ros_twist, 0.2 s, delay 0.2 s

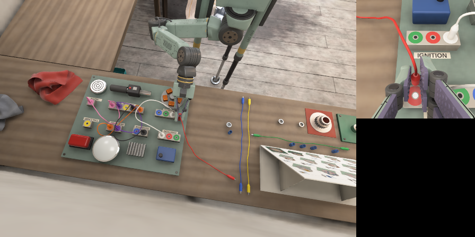R 656 -191 70, 70 -3 -72, -3 -100 0, 11. Base. Camera 932 -192 772, -35 -1 -94, -12 99 4

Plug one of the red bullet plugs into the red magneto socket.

twist: {linear: {x: -0.008, y: 0.000, z: 0.045}, angular: {x: 0.00, y: -0.02, z: 0.00}}
gripper: {position: 0.005}
cmd_vel: {linear: {x: 0.000, y: 0.000}, angular: {z: 0.00}}
